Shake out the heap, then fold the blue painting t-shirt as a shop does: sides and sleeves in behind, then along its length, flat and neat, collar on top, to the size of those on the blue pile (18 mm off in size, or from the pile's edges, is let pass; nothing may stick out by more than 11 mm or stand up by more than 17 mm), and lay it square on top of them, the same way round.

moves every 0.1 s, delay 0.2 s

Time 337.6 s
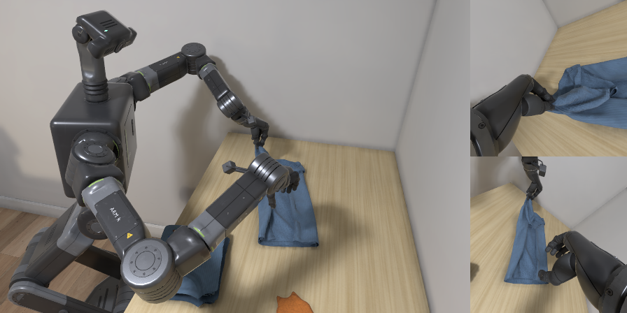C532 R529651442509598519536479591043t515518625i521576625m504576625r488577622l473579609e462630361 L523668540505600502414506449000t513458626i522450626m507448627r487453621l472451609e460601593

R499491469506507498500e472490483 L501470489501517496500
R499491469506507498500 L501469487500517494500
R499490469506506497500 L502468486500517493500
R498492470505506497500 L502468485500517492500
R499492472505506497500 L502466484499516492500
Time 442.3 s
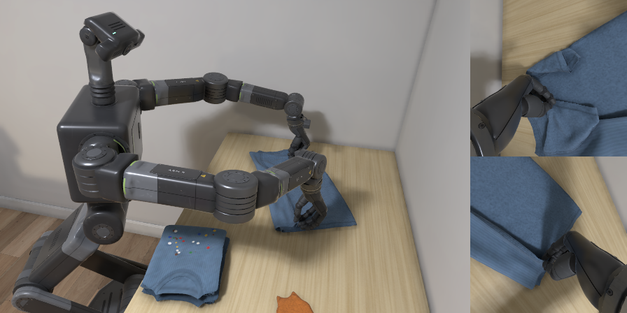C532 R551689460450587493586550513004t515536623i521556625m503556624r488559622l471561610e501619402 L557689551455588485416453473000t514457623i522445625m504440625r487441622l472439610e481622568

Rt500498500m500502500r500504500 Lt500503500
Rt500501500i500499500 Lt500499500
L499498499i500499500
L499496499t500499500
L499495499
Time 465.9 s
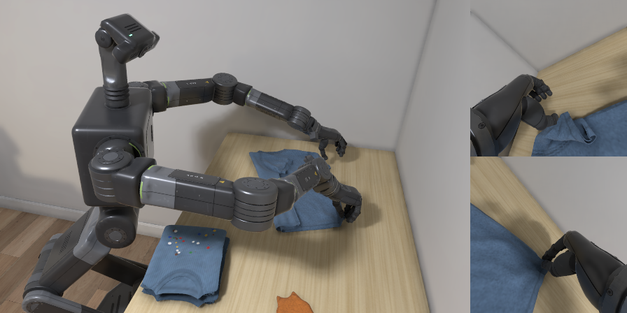C532 R587686463512599502598488515000t516538625i521552626m508551626r487547622l472549610e510620397 L596683543524597504404524485042t514482624i522425626m503424625r487425621l472423609e489624568

L499506500
hold
hold
hold
hold
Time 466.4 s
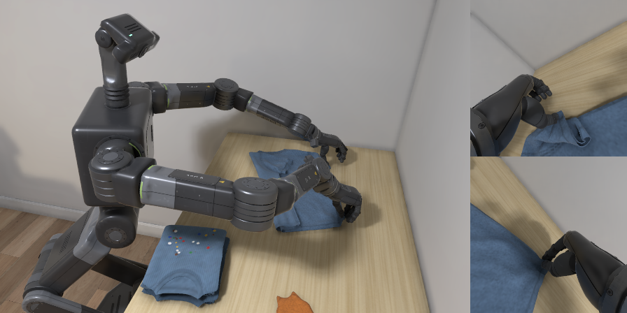C532 R587686463512599502598488515000t516538625i521552626m508551626r487547622l472549610e510620397 L597688542525597504404526486041t514481625i521425626m503424625r487425621l472423609e490627566

L499499500
L499500500
hold
L498501499
hold
L499501500
L499500500
hold
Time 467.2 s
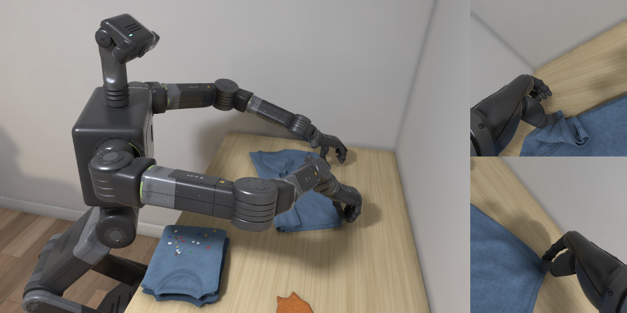C532 R587686463512599502598488515000t516538625i521552626m508551626r487547622l472549610e510620397 L597689542525597504404525486041t514481625i521425626m503424625r487425621l472423609e490628566

hold
hold
L500500501
L502500502
L504500502
L505500502
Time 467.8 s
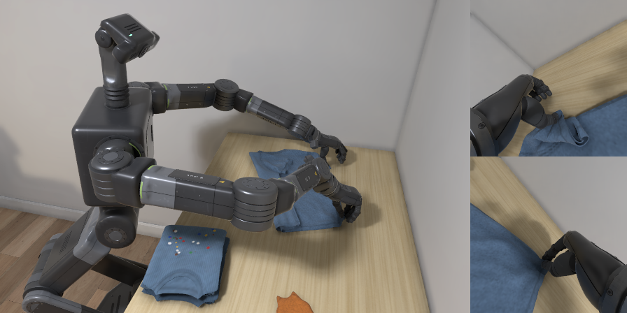C532 R587686463512599502598488515000t516538625i521552626m508551626r487547622l472549610e510620397 L597690542525597504404526486041t514481625i521425626m503424625r487425621l472423609e490628565

L506501502
L505501502
L505501503
L505501503t501501500
L506501503
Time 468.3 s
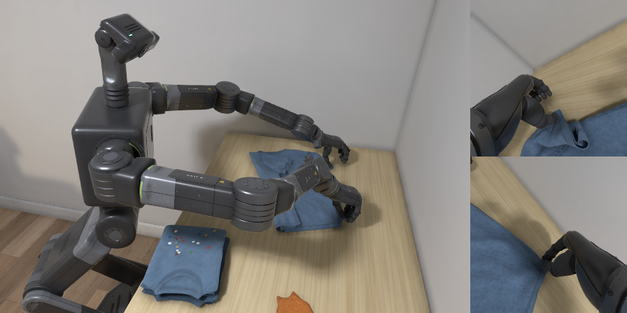C532 R587686463512599502598488515000t516538625i521552626m508551626r487547622l472549610e510620397 L600690544525597504404525486041t515481625i521425626m503424625r487425621l472423609e492629562

L506501504
L505501503
hold
hold
Lt500500499
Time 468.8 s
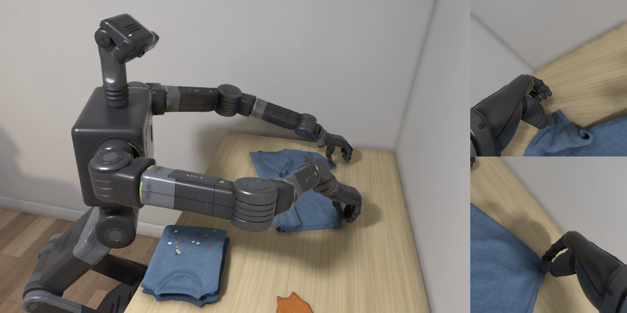C532 R587686463512599502598488515000t516538625i521552626m508551626r487547622l472549610e510620397 L603690545525597504404525486042t515482625i521425626m503424625r487425621l472423609e493630557

hold
Lt499500500
hold
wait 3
L498494500500500501500t499501500
L497490501500500502500
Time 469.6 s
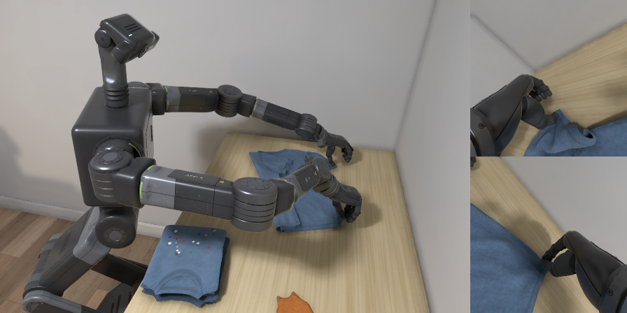C532 R587686463512599502598488515000t516538625i521552626m508551626r487547622l472549610e510620397 L604690545525597504404525486041t515481624i521425626m503424625r487425621l472423609e493631557

L497486501500500504500
L495486500500500505500
L493487499499500507500t501500500
L490492498499500509500
L490496498498500510500
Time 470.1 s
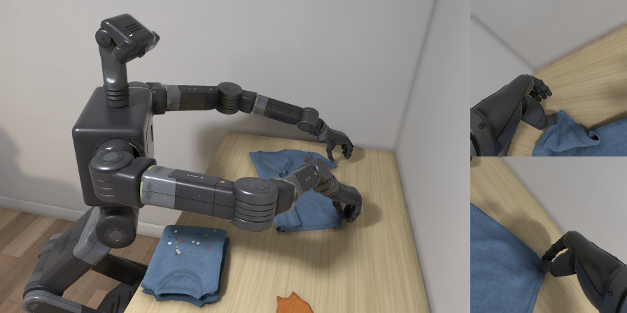C532 R587686463512599502598488515000t516538625i521552626m508551626r487547622l472549610e510619397 L602686545518598503403518485042t515482624i521425626m503424625r487425621l472423609e494627558

L491500497498500509500
L494506497499500507500
L495511498499500506500
L496513499
L498510500
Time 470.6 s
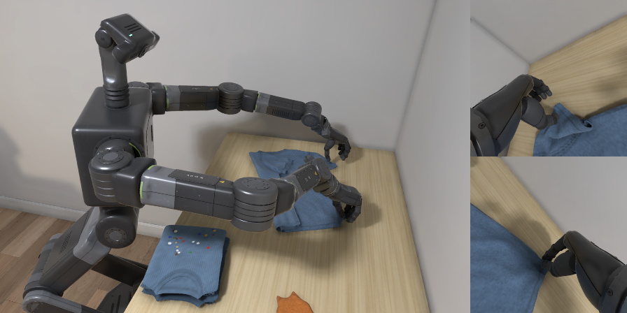C532 R587686463512599502598488515000t516538625i521552626m508551626r487547622l472549610e510620397 L598688544503600500401503485042t515482624i521425626m503424625r487425621l472423609e496627552

L498506500
hold
hold
hold
hold
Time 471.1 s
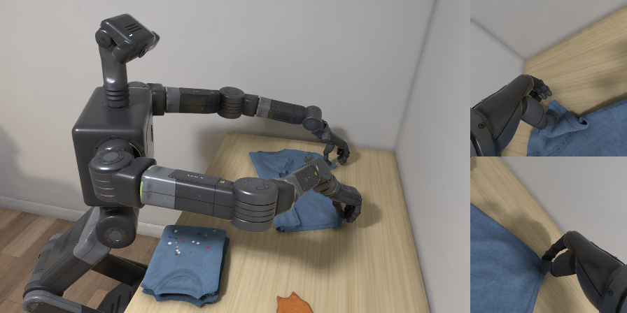C532 R587686463512599502598488515000t516538625i521552626m508551626r487547622l472549610e510620397 L598691544502600500401502485042t515482624i521425626m503424625r487425621l472423609e496629550

hold
hold
L497498500
hold
hold
L498498500
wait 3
L498500500
L498501500
L498503499
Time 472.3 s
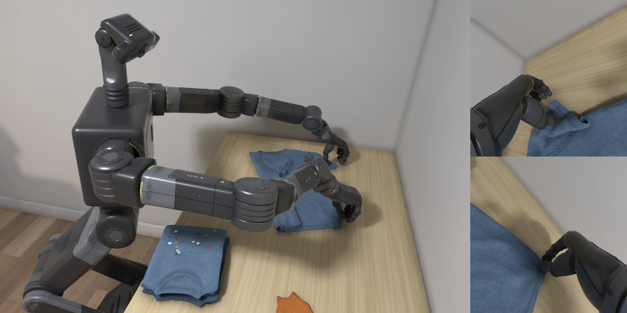C532 R587686463512599502598488515000t516538625i521552626m508551626r487547622l472549610e510620397 L598691544502600500401502485042t515482624i521425626m503424625r487425621l472423609e496629551

L498503499
L498503500
L498502500
L498503500
hold
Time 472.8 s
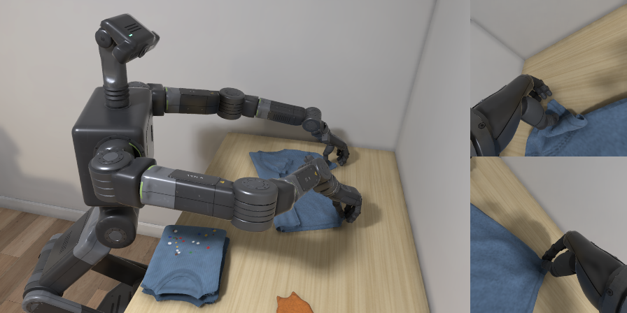C532 R587686463512599502598488515000t516538625i521552626m508551626r487547622l472549610e510620397 L598692544502600500401502485042t515482624i521425626m503424625r487425621l472423609e496630550

L498503500t499499501
hold
hold
Lt500499500
L498504501
hold
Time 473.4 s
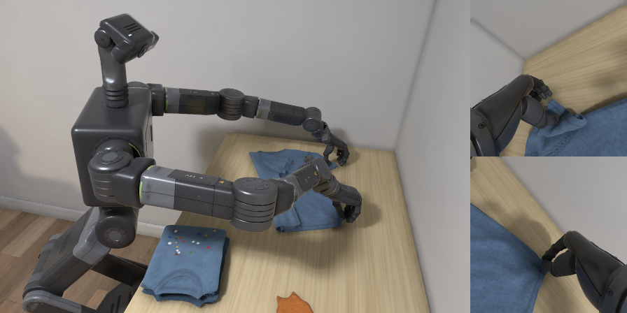C532 R586686463512599502598488515000t516538625i521552626m508551626r487547622l472549610e510620397 L598692544502600500401502485042t515482625i521425626m503424625r487425621l472423609e496630549

hold
Lt501494500i500505500m501505500r500505500l500506500
hold
Li500506500m500505500r500505500l500505500
L498503501t500494500i500506500m500505500r500505500l500505500
Lt500494500i500506500m500505500r500505500l500505500
Lt500494500i500506500m500505500r500505500l500505500
Lt500493500i500506500m500505500r500505500l500505500
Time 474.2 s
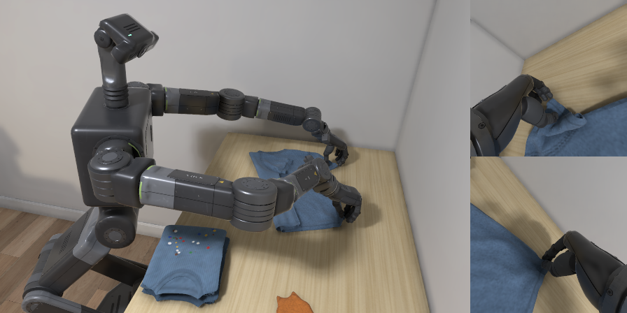C532 R586686463512599502598488515000t516538625i521552626m508551626r487547622l472549610e510620397 L598692544502600500401502485032t515478625i521432626m504431625r488431621l472430609e496630549

Lt500493499i500506499m500505500r500505500l500505500
Lt501493499i500506499m500505500r500505500l500505500
Lt501493499i500505500m500505500r500505500l500505500
Lm500505500r500505500l500505500
Lt500496500i500504500m500505500r500505500l500505500
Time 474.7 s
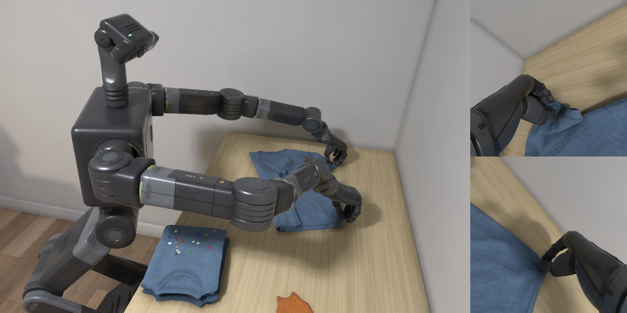C532 R587686463512599502598488515000t516538625i521552626m508551626r487547622l472549610e510620397 L598692544502600500401502485016t514471624i521442625m504439625r488439622l472438609e496630549

Lt500496500i500505500m500505500r500505500l501505500
R499499500 Lt500496500i500505500m500505500r500505500l501505500
L498503500t500495500i500505499m500505500r500505500l500505500
Lt500495500i500506499m500505500r500505500l500505500
Lm500505500r500504500
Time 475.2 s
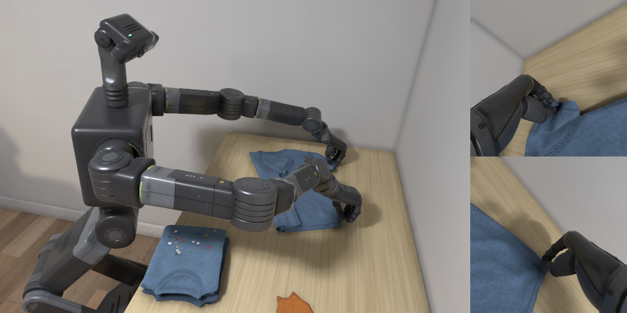C532 R586686463512599502598488515000t516538625i521552626m508551626r487547622l472549610e510620397 L598692544502600500401502485003t515466624i521448626m504447625r487447622l473446609e496630549

Lt502484495i499508497m500504498
Lt504470487i498516493m501508495
Lt506460479i498521489m501510493
Lm501510494
L498503500i497521489
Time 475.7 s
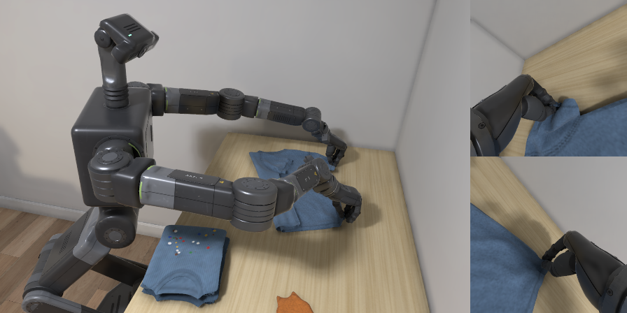C532 R586686463512599502598488515000t516538625i521552626m508551626r487547622l472549610e510620397 L598692544502600500401502485000t515464625i521451625m505452625r487453622l473451609e496630549

hold
hold
hold
hold
L498503500
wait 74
L498497501500499499500
L497494503501498498500
L495488506501496497500
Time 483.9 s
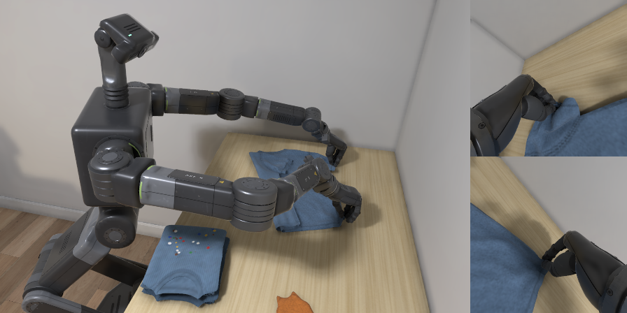C532 R586686463512599502598488515000t516538625i521552626m508551626r487547622l472549610e510620397 L598692544502600500401502485000t515462624i521450625m503454624r487453622l473451609e496630550

L493481507501494496500m502508496
L491475509501494495500
L489475509501495495500
L487475510501495495500t505462480
L486477508501496496500
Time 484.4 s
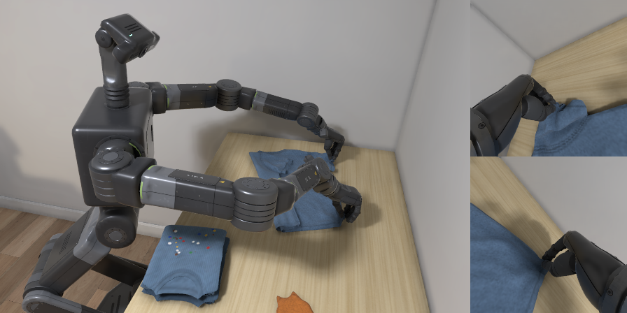C532 R586686463512599502598488515000t516538625i521552626m508551626r487547622l472549610e510619397 L596684548509600503403509477000t515462624i521450626m503454624r487453622l473451609e493626560

L484478506501498497500e488485522
L482478504501500498500
L481481502501502498500
L482484501
L485488500500502499500
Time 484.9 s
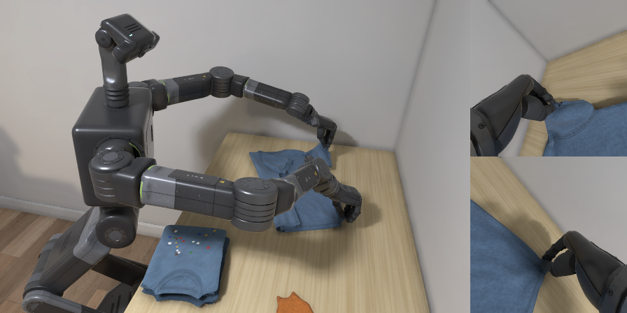C532 R587686463512599502598488515000t516538625i521552626m508551626r487547622l472549610e510620397 L589673551515599505405516473000t515462624i521450626m503454624r487453622l473451609e487618573

L489490499
L493495499
L497497499500500500500
hold
hold
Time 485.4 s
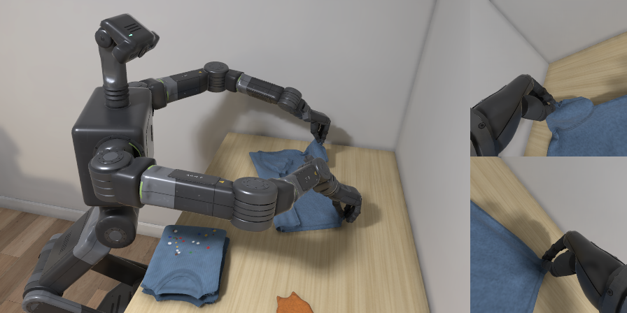C532 R587686463512599502598488515000t516538625i521552626m508551626r487547622l472549610e510620397 L583669551517598505405517476000t515462624i521450626m503454624r487453622l473451609e482616580

hold
hold
hold
L500499499
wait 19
R497497499500500499500 L493495499500501499500
R495495499500500498500 L488491499500502499500
R493493499501500497500 L480486498500503498500
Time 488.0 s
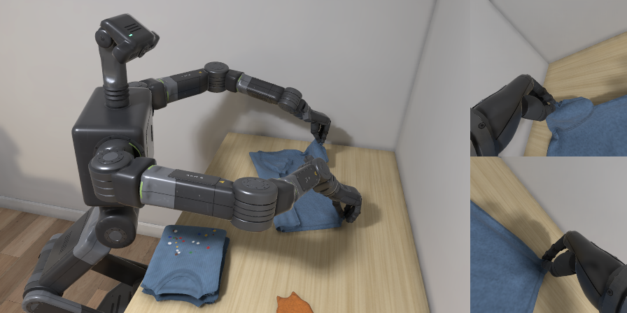C532 R587686463512599502598488515000t516538625i521552626m508551626r487547622l472549610e510620397 L584669551517598505405517476000t515462624i521450626m503454624r487453622l473451609e482616580

R491492498501500496500 L476484497500504498500
R490493498501500496500 L471485497500505498500e480492520
R489494498501500495500 L469488496500505498500e480494519
R488496497501500495500 L468493496501505497500e478496519
R487498497501500494500 L468498496501505496500
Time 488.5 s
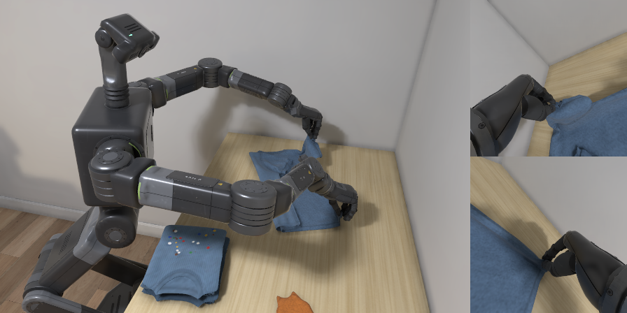C532 R584683463517599503597483515000t516538625i521552626m508551626r487547622l472549610e509619393 L574663550520598504404520481000t515462624i521450626m503454624r487453622l473451609e475613588

R487499497501500494500 L468502496500505496500
R486501498501500494500 L469506496500505496500
R486500497500500494500 L470509496500505496500
R486500497501500494500 L471510496501505496500
R486501496501500494500e496505491 L472513496501504495500
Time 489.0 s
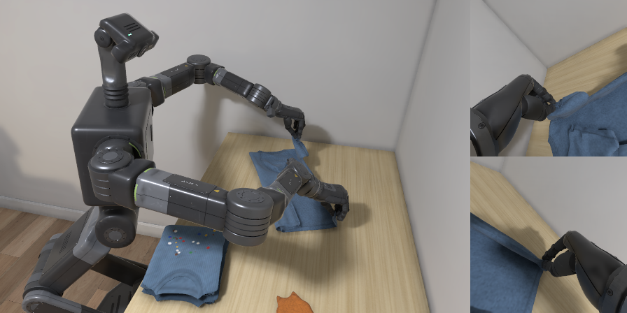C532 R578682462527596504595473514000t516538625i521552626m508551626r487547622l472549610e507621387 L559663548527596503404527490000t515462624i521450626m503454624r487453622l473451609e463614597

R486502496501500493500e496505492 L473514495500504495500
R487503497501500493500 L475517495500503495500
R488504497501500494500 L477518496500503495500
R488506498501500494500 L479520496500503495500
R489505497501500494500 L482519496500503496500
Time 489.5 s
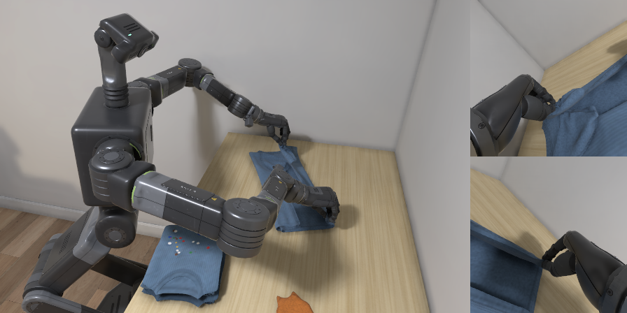C532 R572683461538592506591462514000t516538625i521552626m508551626r487547622l472549610e505624383 L545670546536593501407536497000t515462624i521450626m503454624r487453622l473451609e453620603

R490505498501500495500 L485518496500503496500e492509502
R492504498500500496500 L488516497500503497500e493507502
R493504499500500497500 L492512497500502498500e496506501
R495502499500500497500 L495508498500501498500e498505500
L497504498
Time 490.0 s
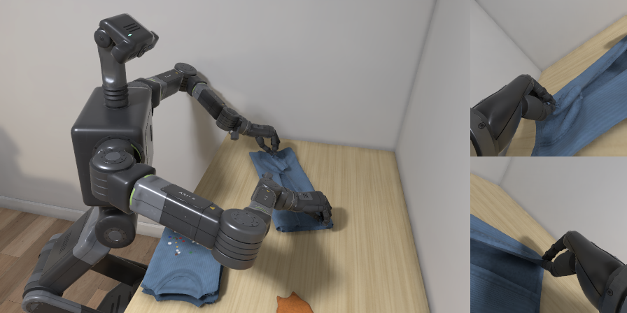C532 R567686460546588507587453513000t516538625i521552626m509551626r487547622l472549610e503629380 L537680545543590499410543502000t515462624i521450626m503454624r487453622l473451609e446626605

L498501499
hold
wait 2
R499502499501500498500 L499503499500500498500
R498504499501500496500 L499506499500500496500
R498507498501500495500 L498509499500500495500
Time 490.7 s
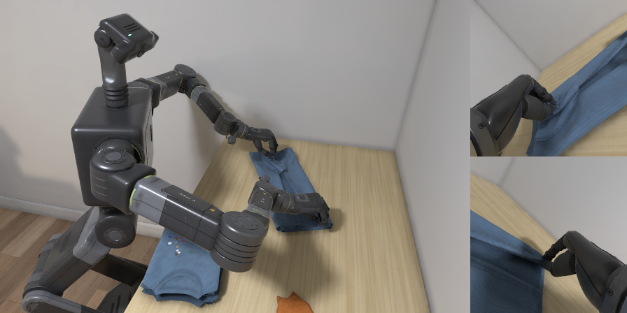C532 R566687460548587507586451513000t516538625i521552626m509551626r487547622l472549610e503630380 L536682544544590499410544502000t515461624i521450626m503454624r487453622l473451609e446627605

R498505499501500496500 L499507499500500496500
R499504499501500497500 L499505499500500497500
L499501499
hold
hold
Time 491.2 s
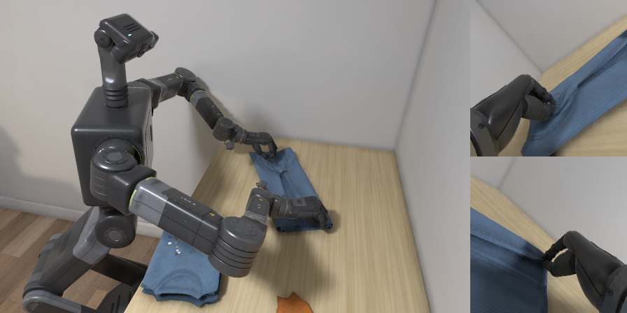C532 R566689460554584508583446512000t516538625i521552626m509552626r487547622l472549610e502634380 L536686544550587499413550502000t515461624i521450626m503454624r487453622l473451609e445630605

R499498499i498477489l500501500 L499498500t505464481
R499497499t503528486i499485493m496494495r500505500l499505500 L499496500t503473487i498514493m502502497r500495500l499496501
R499495499t500507496i500501498m497505499r500510500l499512501 L499495499t501494497i499496500m501490501r500487501l499490501
Rt499491499i500512500m498512499r499520502l500519501 L499496499t500509500i500487500m501483501r500484500l500484500
R499497500t499487500i500513499m499513499r500514500l501513500 Lt500513501i501485500m501487500r500489500
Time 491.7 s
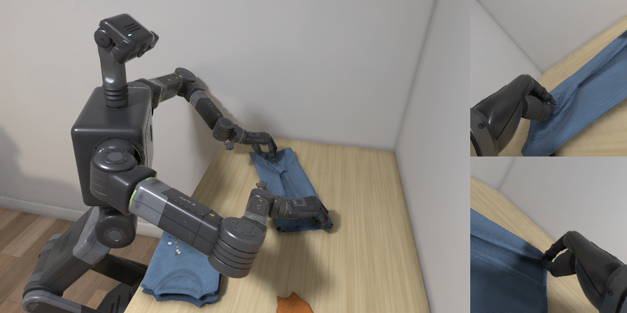C532 R566689460554584509583445512000t516540624i521554626m505553626r487552622l471554610e502634380 L536685544550587499413550502000t515460624i520447626m503450624r487447622l472447610e445630605

Rt499486502i500512500m498510500 Lt500514501i501488499m501488500r500492499l501494499
Rt500494501i500504500m499504500r501502499l501502499 L500498499t500506500i500496499m500495500r500496500l500495500
Rt500499500 Lt500501500
Rt500501500 Li500501500
hold
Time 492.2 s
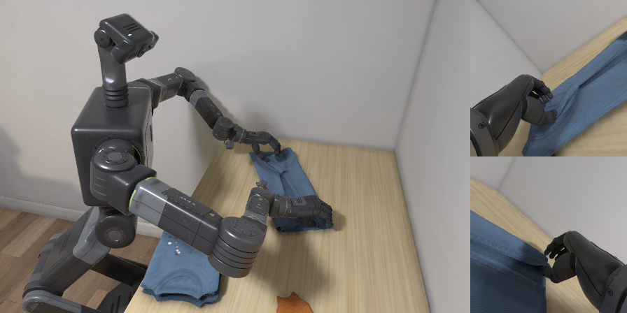C532 R566688460554584509583445512025t515527624i521567625m504566625r488566622l472567610e502634380 L536685544550587499413550502024t515473624i521433625m504434625r487434622l472433609e445630605

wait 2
R500499499
Lt500501500i500499500m500499500r500499500l500499500
R497498499500500501500 L499498500500500502500t500507500i500493500m500493500r500493500l500493500
R494498498500500502500e501494499 L500498500500499504500t500512500i500488500m500488500r500489500l500488500
R491496498499500503500 L500496499500497507500t500516500i500484500m500484500r500485500l500484499
R489496497499500504500 L501496499499495510500t500517500i500484500m500484500r500483500l501487500
R489495497499500506500 L501495499499494513500
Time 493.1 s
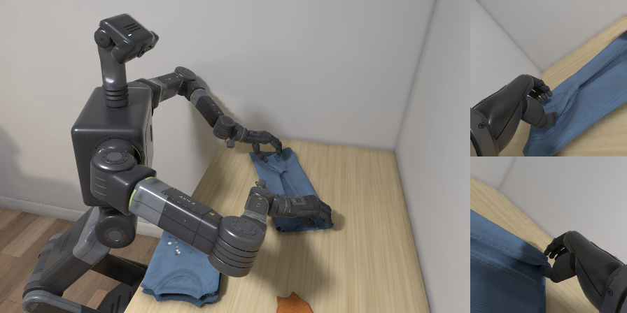C532 R564688459553585508584447512024t515527624i521566626m504566625r488566622l473568609e502633380 L536685544547588499412547501041t515481624i521425625m504425625r487425622l472422610e446629605

R492494497499501507500 L502495499499493515500
R495491498499500507500 L502495498499493516500l500497499e520486492
R496491498499500507500 L502496499499493516500e521484491
R497490498499500507500 L502497499499493516500e520486491
R496490498499500507500 L502498498498492516500
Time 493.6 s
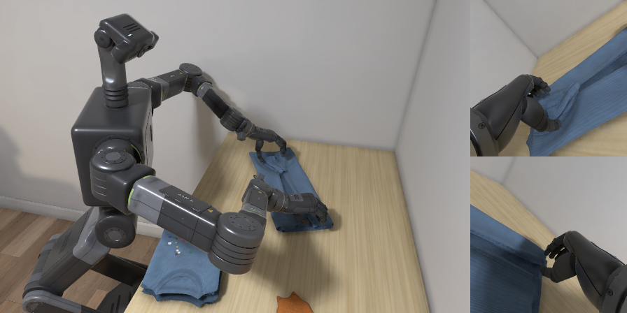C532 R560685458542590506589457513024t515527624i521566626m504566625r488566622l473568609e502627377 L537683544521598501403521489069t515496624i521411625m504411625r487410622l473409609e455623602

R497488498499500506500 L501498497497491515500
R498488498499500507500 L501498496497490514500
R499488499499500507500 L501499496497491513500
R499488499499500506500 L501499495497492512500
R499490500499500505500 L500499496497493510500
